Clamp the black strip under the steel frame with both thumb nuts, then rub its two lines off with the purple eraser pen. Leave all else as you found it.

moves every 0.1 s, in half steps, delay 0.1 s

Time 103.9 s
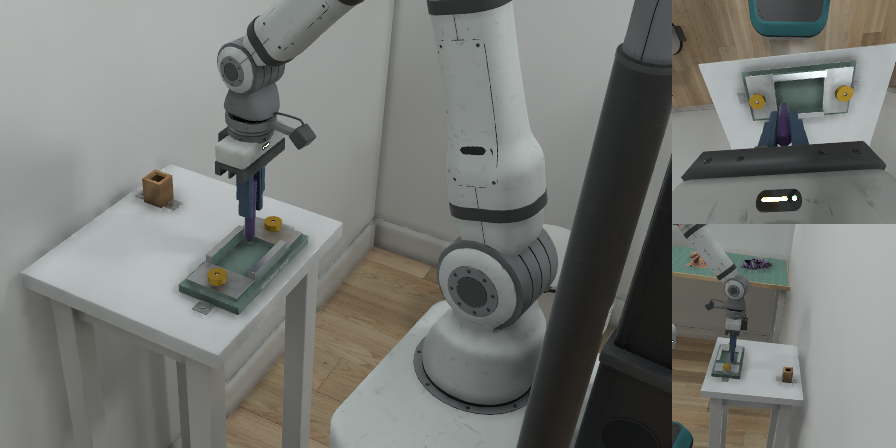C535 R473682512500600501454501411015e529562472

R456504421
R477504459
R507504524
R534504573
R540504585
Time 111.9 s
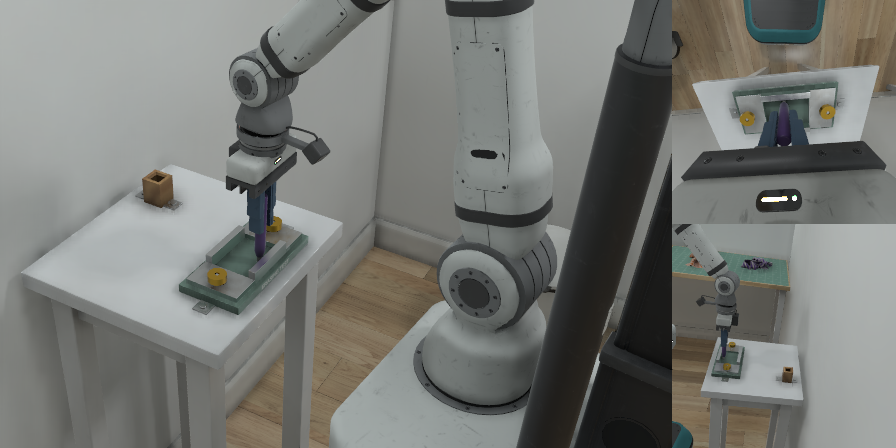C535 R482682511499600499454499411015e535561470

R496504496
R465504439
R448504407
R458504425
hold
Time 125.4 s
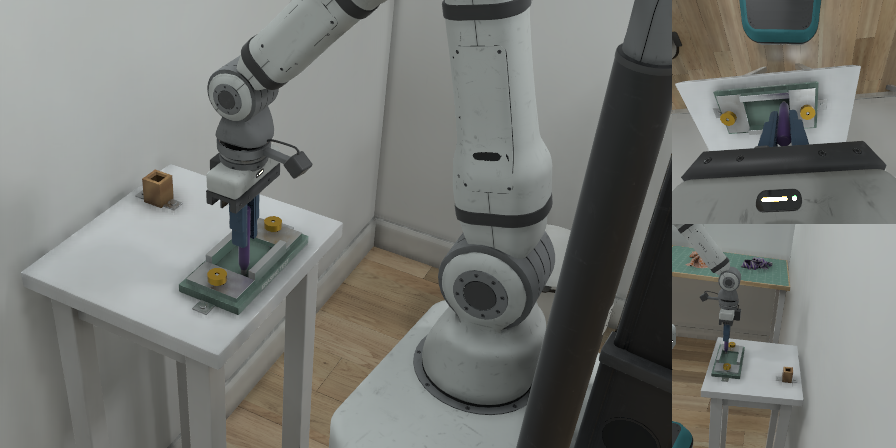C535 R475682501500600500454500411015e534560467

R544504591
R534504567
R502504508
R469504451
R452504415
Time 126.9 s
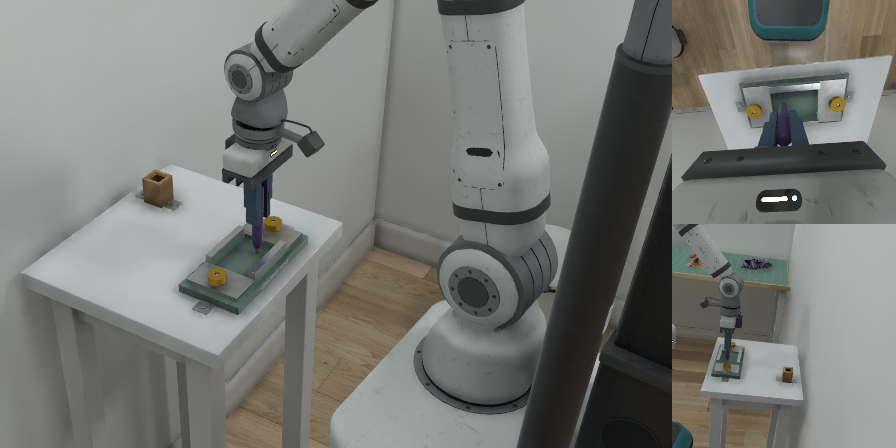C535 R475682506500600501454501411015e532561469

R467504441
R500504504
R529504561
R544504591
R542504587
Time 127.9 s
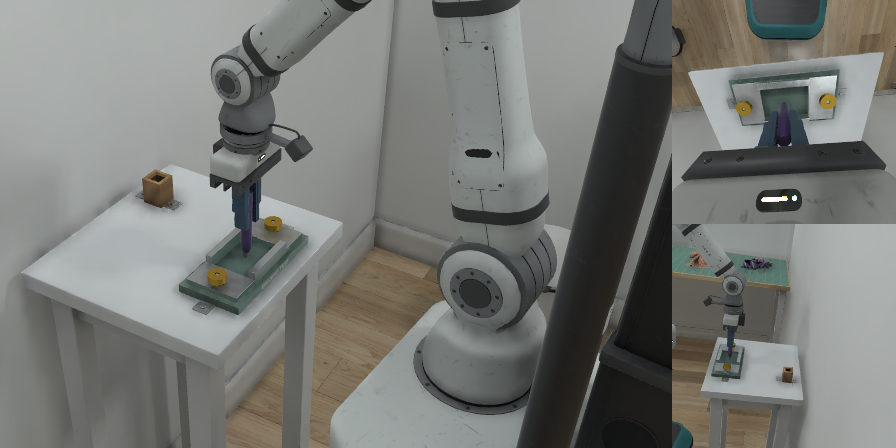C535 R471682503501600502454502411015e530561469

R490504488
R521504549
R544504591
R542504587
R525504553
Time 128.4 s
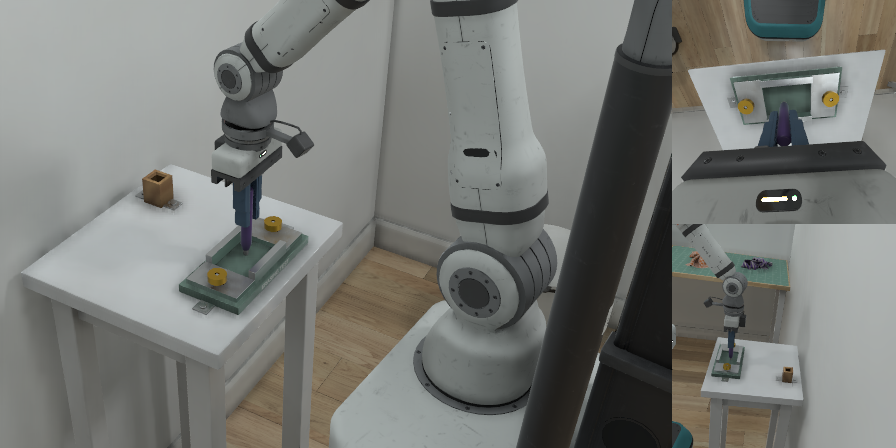C535 R476682514499600499454499411015e531562473

R490504488
R461504437
R450504413
R456504423
R487504476
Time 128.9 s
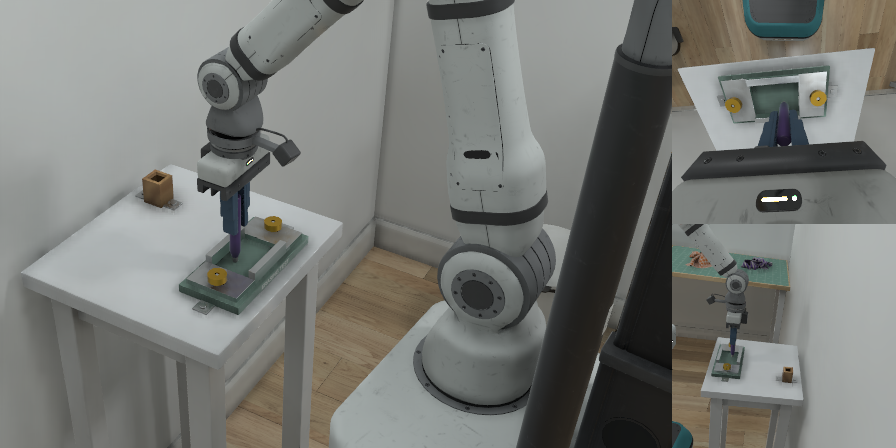C535 R468682502500600502454502411015e529562469

R515504534
R540504583
R546504597
R529504559
R500504506
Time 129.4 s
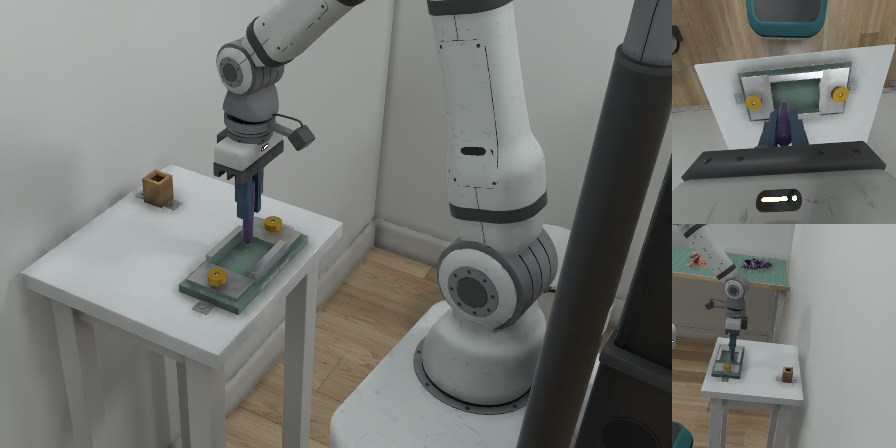C535 R475682517499600499454499411015e530562474

R469504447
R448504411
R456504419
R477504459
R509504524
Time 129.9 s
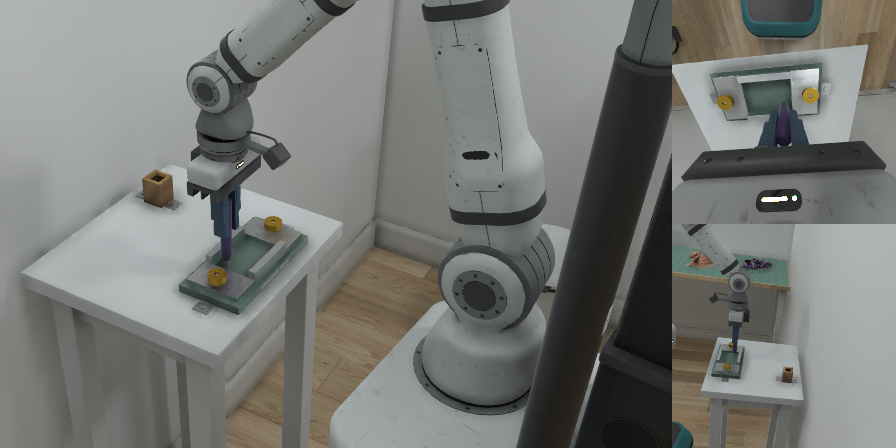C535 R467682502500600501454501411015e528562469

R532504573
R540504585
R532504569
R519504538
hold
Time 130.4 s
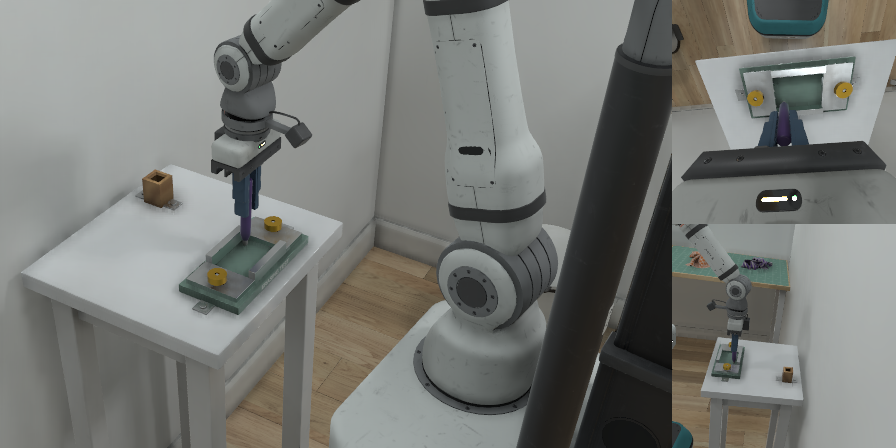C535 R474682518499600499454499411015e529563475

hold
hold
R500492500
R500478502
R498458504
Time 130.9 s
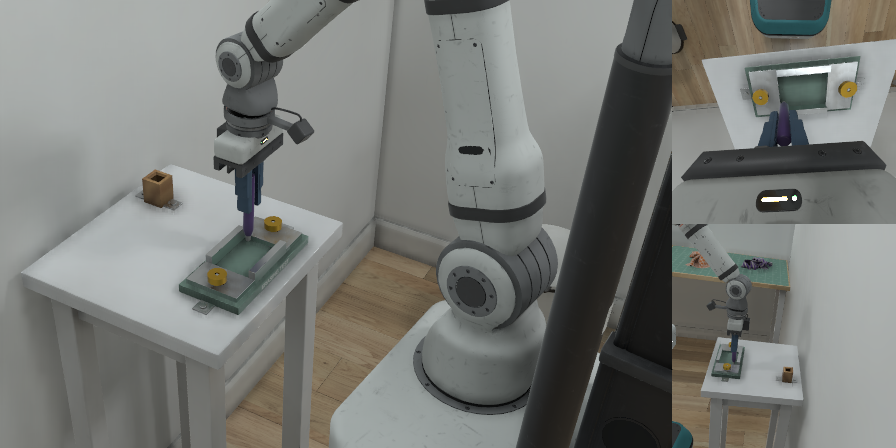C535 R474680518500600500454500411015e530562474

R492444508
R471448525
R451464545
R435480560
R426486566
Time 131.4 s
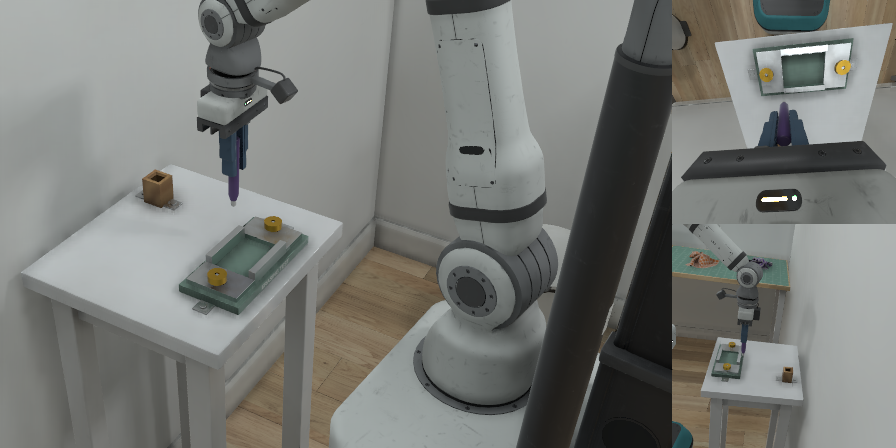C535 R465669527500600500454500411015e527564477

R422488568
R420490568
R418492566
R419496558
R431504544
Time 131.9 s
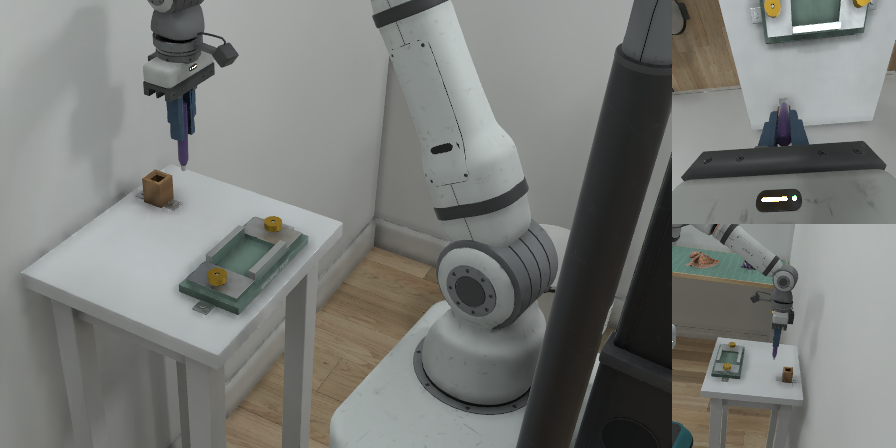C535 R443666545501600500454500411015e510574491

R447514531
R470530515
R488544506
R500550500
R502550500
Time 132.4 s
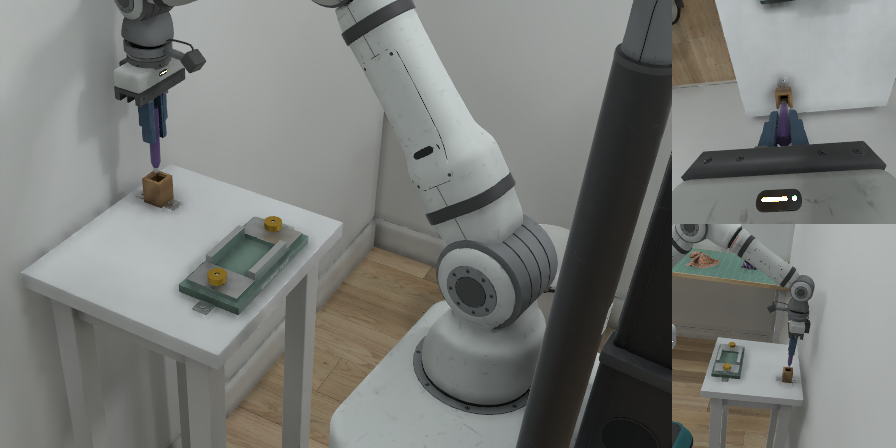C535 R435675549500600500454500411015e502581496

R500542500
R500532500
R500522500
R500516500
R502510500
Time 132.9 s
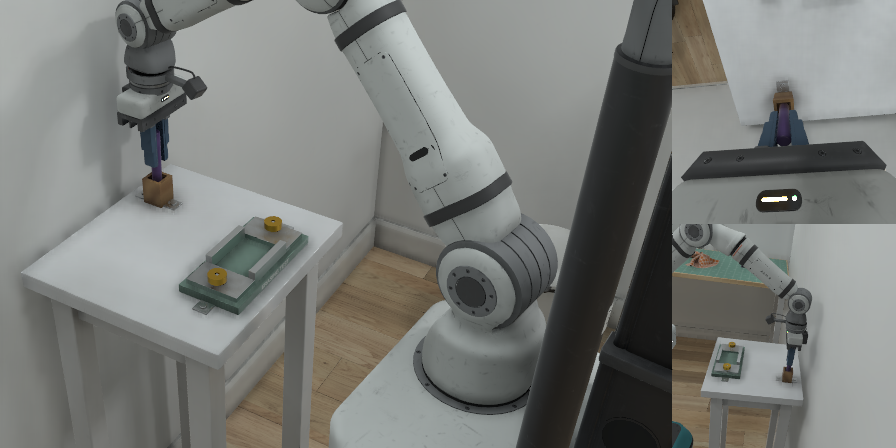C535 R435684549500600500454500411015e500584498

hold
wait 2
R500498498500500500519
hold
R500500500
hold
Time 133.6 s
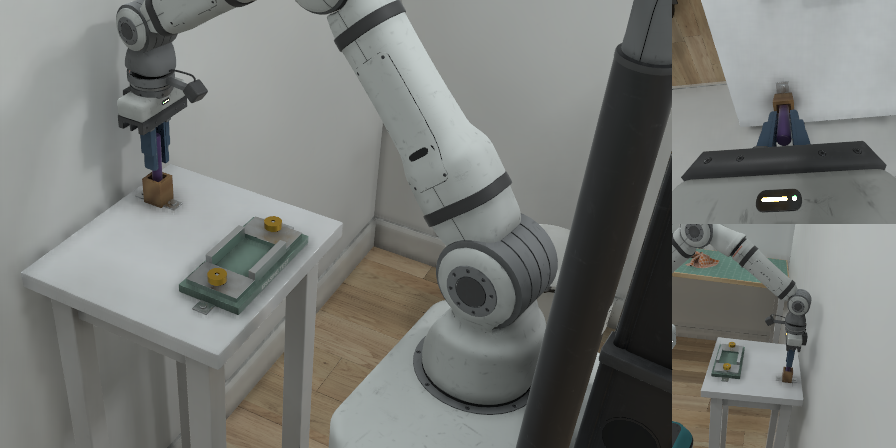C535 R435684549500600500454500411026e500584498

hold
hold
R500494500500500500506
R500484500
R500466500500500500516
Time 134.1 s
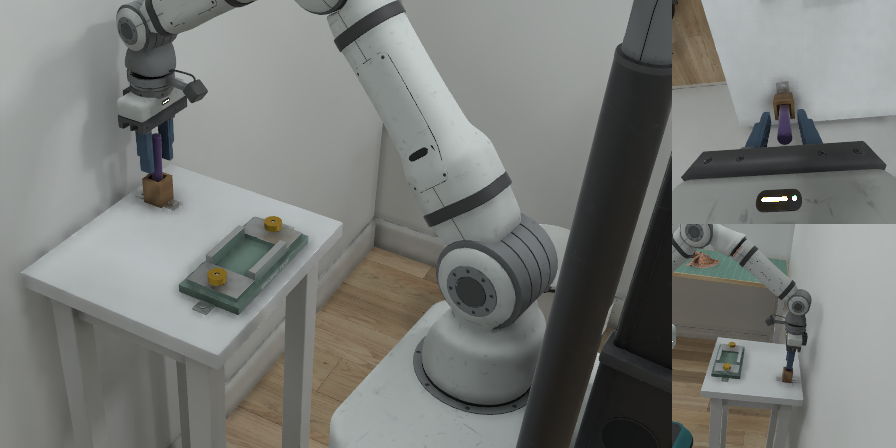C535 R435683549500600500454500411040e500583498

R500446500
R502432498500500500525
R504430498
R516434490500500500526
R539442479
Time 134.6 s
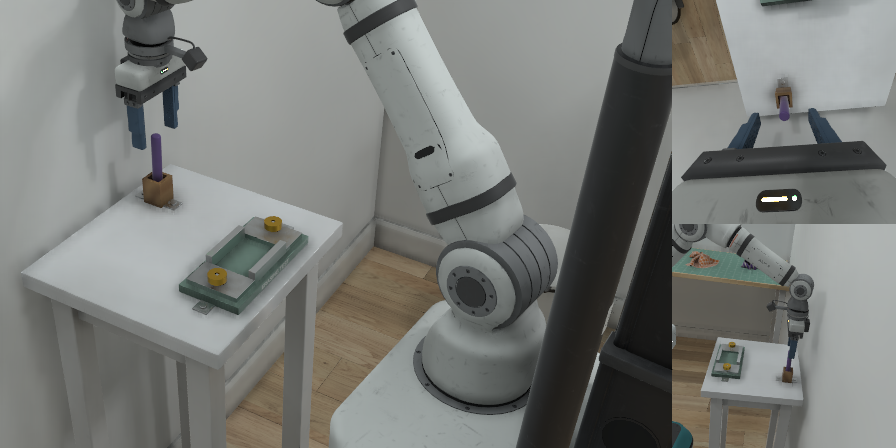C535 R436668549500600500454500411078e505578494

R557450471500500500523
R561458469
R549468475500500500510
R532478483
R516488490
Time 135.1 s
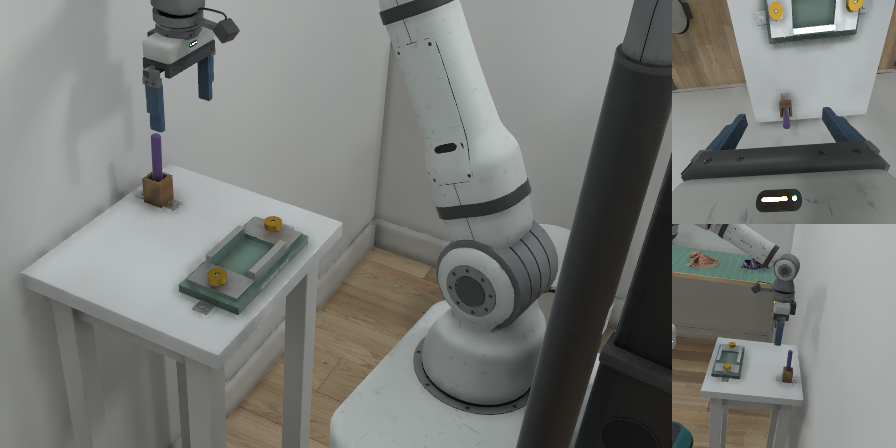C535 R449656542499600501454500411110e518569485

R506496496
hold
hold
hold
hold
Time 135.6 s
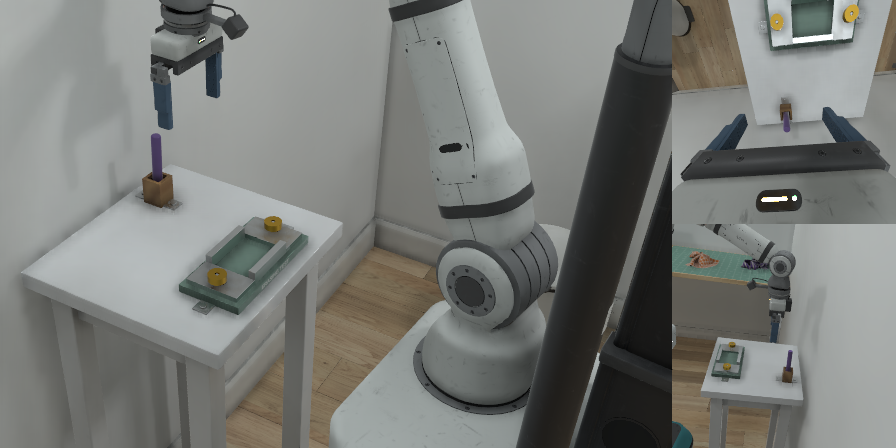C535 R451655541500600501454500411110e518568485

hold
hold
hold
hold
hold
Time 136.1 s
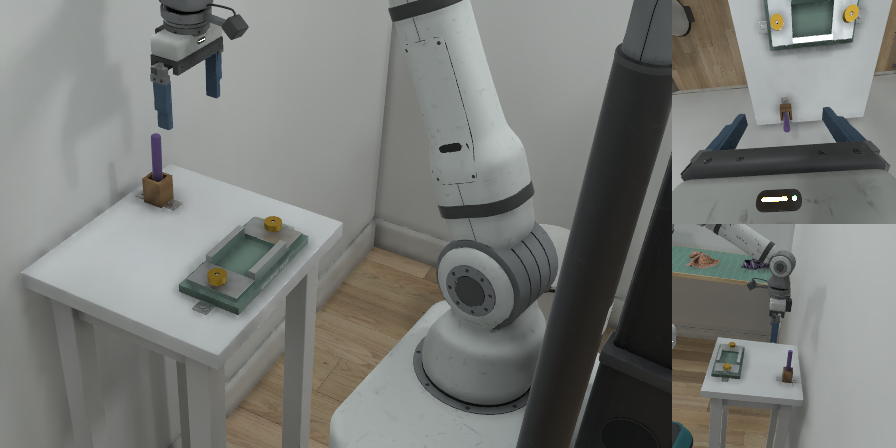C535 R451655541500600501454500411110e518568485

done
